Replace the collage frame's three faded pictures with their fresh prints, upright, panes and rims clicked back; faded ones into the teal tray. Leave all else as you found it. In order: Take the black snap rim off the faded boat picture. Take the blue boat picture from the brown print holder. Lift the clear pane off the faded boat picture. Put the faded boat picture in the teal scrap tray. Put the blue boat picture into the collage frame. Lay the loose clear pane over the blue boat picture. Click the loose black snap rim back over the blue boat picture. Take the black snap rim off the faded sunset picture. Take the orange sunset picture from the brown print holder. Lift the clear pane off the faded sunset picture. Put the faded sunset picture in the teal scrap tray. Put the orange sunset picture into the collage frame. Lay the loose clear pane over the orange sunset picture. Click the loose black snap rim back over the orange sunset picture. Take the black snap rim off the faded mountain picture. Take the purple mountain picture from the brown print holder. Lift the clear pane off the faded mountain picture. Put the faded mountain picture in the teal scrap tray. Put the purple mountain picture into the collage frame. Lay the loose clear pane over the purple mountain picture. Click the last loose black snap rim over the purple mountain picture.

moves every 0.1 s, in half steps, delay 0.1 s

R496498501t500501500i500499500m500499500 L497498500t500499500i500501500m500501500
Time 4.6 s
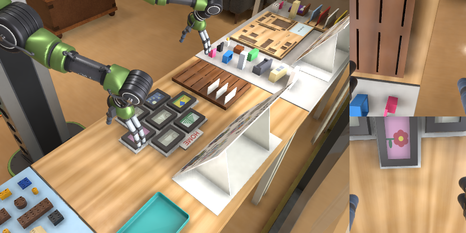C545 R464679410500600500580500440126t500425646i512574647m488574647e399593421 L529679548500600500420500560126t500575645i512426647m488426647e459602532

R500498503500496497500t500509500i500491500m500491500 L511498487500508493500t500491500i500509500m500509500
R508500507503488490500t500512500i500488500m500488500 L530500470499520481500t500488500i500512500m500512500
R515502514503476480500t500511500i500489500m500489500 L559498442497538465500t500489500i500511500m500511500
R524504522506464471500t500510499i500490499m500490499 L582492416496554451500t500489500i500511500m500511500
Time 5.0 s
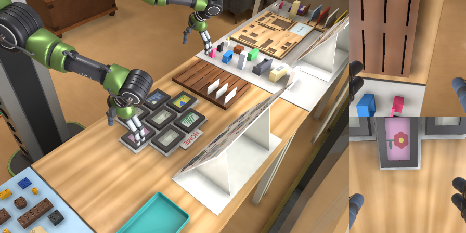C545 R465679411504600501583497444109t500436646i512562647m488562647e399594422 L533679544508600499426506567109t500564646i512437647m488437647e457603530

R527504530507454465500t500511500i500489500m500489500 L599478388495568439500t500489500i500511500m500511500
R529500536507446462500t500511500i500489500m500489500 L609462364497578431500t500489500i500511500m500511500
R527498540507442462500t500501500i500499500m500499500 L606442346497584425500t500489500i500511500m500511500
R522494541505440462500t500512500i500491500m500491500 L596426336499586424500t500489500i500511500m500511500
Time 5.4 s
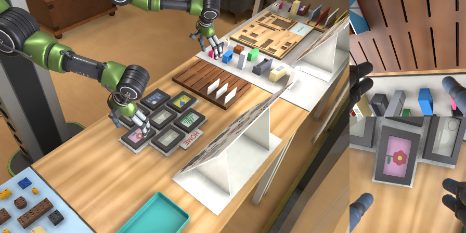C545 R471680416521597509593482467087t500447646i512551647m488551647e393600425 L551675525538592488463527589084t500551646i512450647m488450647e451608523

R519492543503438463500t500503500i500497500m500497500 L577410327501586423500t500489500i500511500m500511500
R513488545503436463500t500504500i500496500m500496500 L561394322504586420500t500489500i500511500m500511500
R506486545501434464500t500510499i500491500m500491500 L541382322505584422500t500489500i500512500m500512500
R499484546501434467500t500525496i500481498m500481498 L522376326506580424500t500488500i500512500m500512500
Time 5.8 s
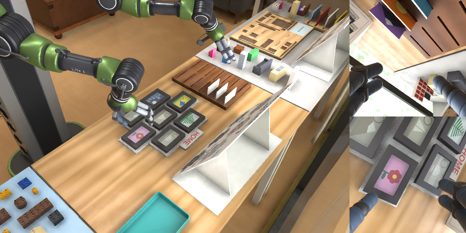C545 R474678423535591521593464499076t500453646i512547647m488547647e387605429 L564660498561571466519529594058t500538646i512463647m488463647e441612519

R493482545498434470500t500507500i500495500m500495500 L502372333506576424500t500488500i500512500m500512500
R489482543496434471500t500491500i500506500m500506500 L483366337506572424500t500487500i500513500m500513500
R482480543494432472500 L463360341508570423500t500488500i500513500m500513500
R476478542494432475500 L447356346508568420500t500488497i500509498m500509498
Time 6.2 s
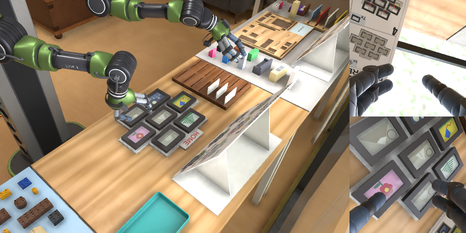C545 R473675430540585534580450532070t500456645i512544647m488544647e380610432 L564639471567548443562508578029t500524646i512477647m488477647e433616517

R469478540492430476500 L430356353508564420500t500496500i500504500m500504500
R465478538489430478500 L416356361509562417500t500490496i500508497m500508497
R462480533487432479500 L399356371508560415500t500481492i500516495m500516495
R458478528486432481500 L383358380508558413500t500496499i500504499m500504499
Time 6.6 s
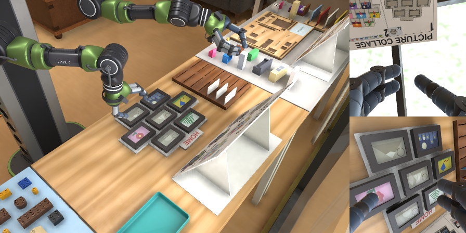C545 R468672437535583544556444561076t500453645i512546647m488546647e372614435 L553617448559524423580472553006t500511642i512487644m488487644e427618516

R455478523484434482500 L367366389506558414500t500508503i500495502m500495502
R451478521483432483500 L353382397509558417500
R447478519481432484500 L338410403511562423500t500508503
R443478514478432486500 L324444408518568433500
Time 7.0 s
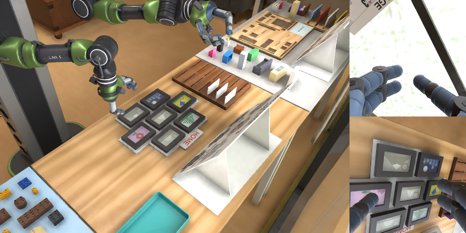C545 R461669440526584548523446581077t500452645i512546647m488546647e364617437 L531597430540506408571435527017t500518645i512484646m488484646e421619517

R441478508476432488500 L316492417530574446500
R442476502475432489500 L315540427543578461500
R442474498473434490500 L324588448559576479500
R440472492470434492500 L337628473575570495500
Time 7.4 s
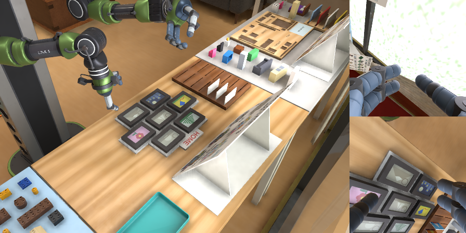C545 R452665441515589544488458590077t500452645i512546647m488546647e356620438 L502600417505519402555417486019t500519646i512483646m488483646e417620518

R439470488468434494500 L358652505587560508500
R440470482466436495500 L375668536596550517500
R442466478464438494500 L395666569601540523500
R441462474460438497500 L408658594602532525500
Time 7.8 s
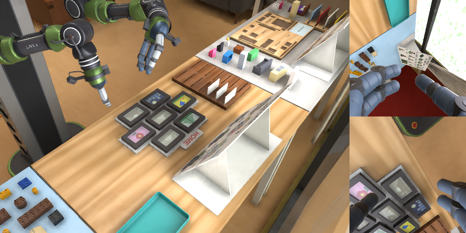C545 R442661438505595530455475586077t500452645i512546647m488546647e347621439 L481625420475561425547440436019t500519646i512483646m488483646e415621519

R444460471460440497500 L415634614600532521500
R448458469462446498500 L413608628591540516500
R456462470466454500500 L417576624575546512500
R463466473470462500500 L428550609557548508500
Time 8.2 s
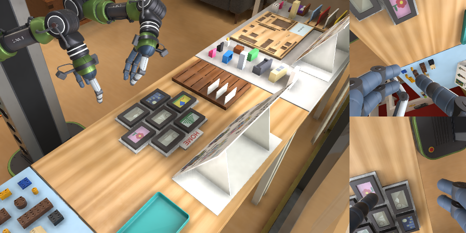C545 R434655433500599511430492571077t500452645i512546647m488546647e339622440 L466645439457584468536483408019t500519646i512483646m488483646e414621519

R473474480478474501500 L449526579538540507500
L470512547521526505500
hold
R497496500497498500500
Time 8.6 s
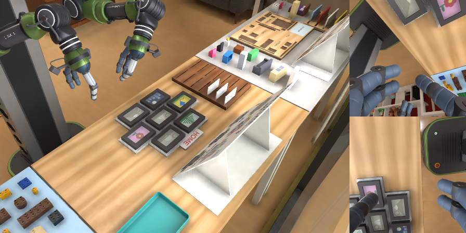C545 R431652430499600501423498564077t500452645i512546647m488546647e336622440 L460649449451586490520499402019t500519646i512483646m488483646e414621519

hold
hold
hold
hold
hold
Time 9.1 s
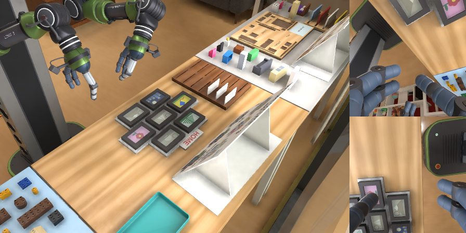C545 R431651430499600500423499563077t500452645i512546647m488546647e336622440 L460649450450586491519500402019t500519646i512483646m488483646e414621519

L496498501
R496500501
hold
hold
R498498501
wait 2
B501501500
B505506500
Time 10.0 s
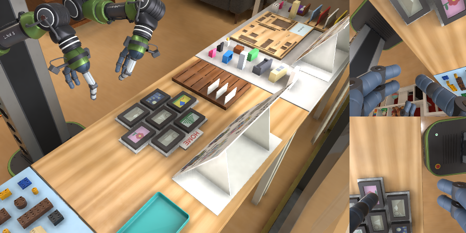C545 R431651430499600500423499563077t500452645i512546647m488546647e336622440 L459649450450586491519500402019t500519646i512483646m488483646e414621519

B511515499
B519526499
L508502504 B527536499
B533544499
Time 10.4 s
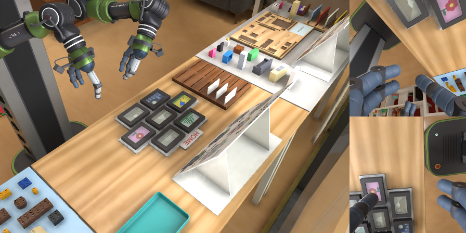C545 R438651432500600501423499564077t500452645i512546647m488546647e347622443 L467648451451587491519500402019t500519646i512483646m488483646e426621522

B537549499
B539552498
B539552498
B537550498
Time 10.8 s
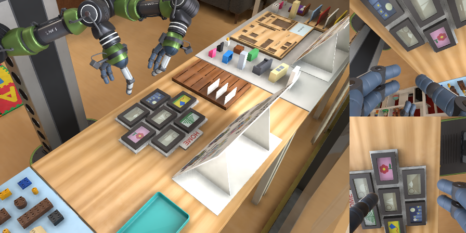C545 R465652439499600500423499564077t500452645i512546647m488546647e372622451 L494649458450586491518500402019t500519646i512483646m488483646e452621529

B534546499
B530540499
B524531499
B516521499
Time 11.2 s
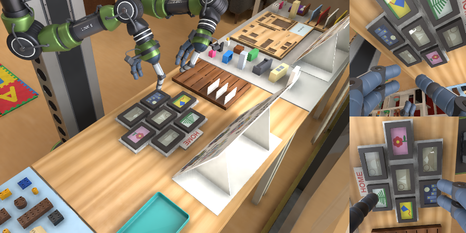C545 R487651445499600500423499564077t500452645i512546647m488546647e392622456 L516649465450586491518500402019t500519646i512483646m488483646e472621534

B508511500
hold
hold
hold
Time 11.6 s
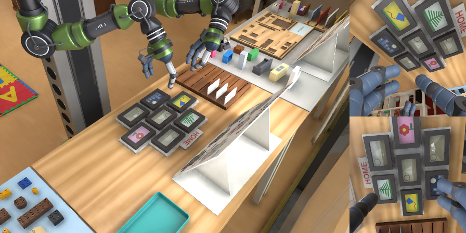C545 R491651446499600500423499564077t500452645i512546647m488546647e395622457 L520649466450586491518500402019t500519646i512483646m488483646e475621536

hold
hold
R503502500 L503502500
R498508501e500510500 L498508501e500510500
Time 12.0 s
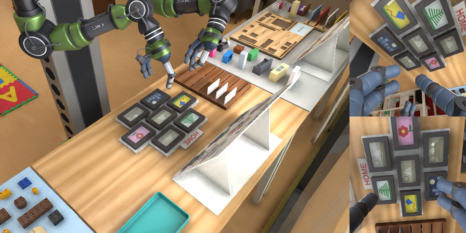C545 R491652446499600501423499564077t500452645i512546647m488546647e396622457 L520649466450586491518500402019t500519646i512483646m488483646e475621535

R494520502e500522500 L494520502e500522500
R494536502e500538500 L494536502e500538500
R496554501e500548500 L496552501e500548500
R500566500e497554500 L500566500e500554500
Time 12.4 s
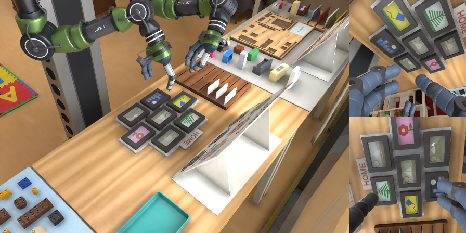C545 R491655446499600500423499564077t500452645i512546647m488546647e396627457 L520652466450586491518500402019t500519646i512483646m488483646e475625535

R500566500e498556501 L500566500e500556500
R498560501e500556500 L498560501e500556500
R497556500e500556500 L498556501e500556500
R496554501e500556500 L497554500e500556500
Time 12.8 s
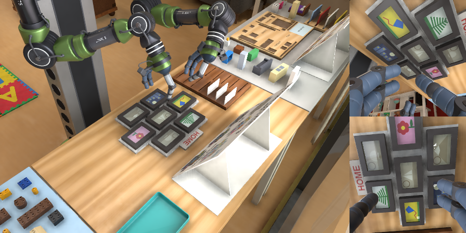C545 R491666446499600500423499564077t500452645i512546647m488546647e395636457 L520663466450586491518500402019t500519646i512483646m488483646e475634536

R497554500e500556500 L497554500e502556499
R498554501e502556499 L497554500e502556499
R498554501e503556500 L498552501e502556499
R498554501e503556500 L498554501e502556499
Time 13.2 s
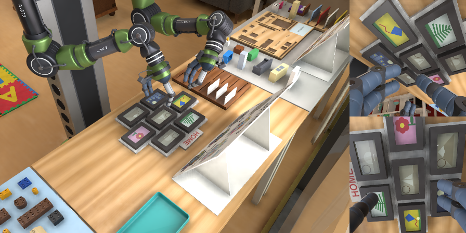C545 R491674446499600500423499564077t500452645i512546647m488546647e395644457 L520672466450586491518500402019t500519646i512483646m488483646e475643536

R498554501e502556499 L498554501e502556499
R498554501e503556500 L498554501e502556499
R498550501e503556500 L498550501e502556499
R498540501e506554501 L498540501e503554498
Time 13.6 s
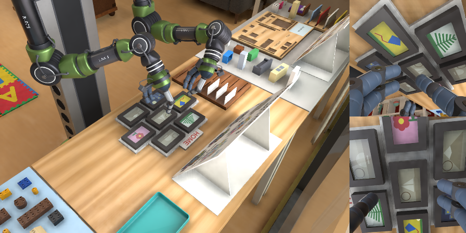C545 R491683446499600500423499564077t500452645i512546647m488546647e395653457 L520680466450586491518500402019t500519646i512483646m488483646e475652536

Re506538501
hold
hold
hold
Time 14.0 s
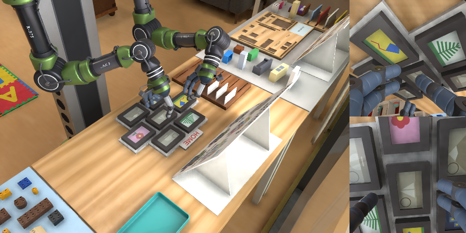C545 R491687446499600501423499564077t500452645i512546647m488546647e396658457 L520684466450586491518500402019t500519646i512483646m488483646e475657535

R496516498 L498514501
R494532499 L500528500
R490552497 L500546500500502500500
R489564498500502500500 L500554500
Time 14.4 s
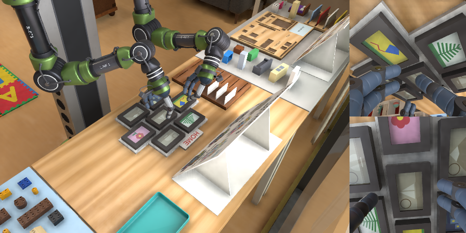C545 R491690446499600500423499564077t500452645i512546647m488546647e394658457 L520687466450586491518500402019t500519646i512483646m488483646e475657536

R490568497 L496552501
R493560498 L490546500
R494546499 L489534498
R496534501 L489524498
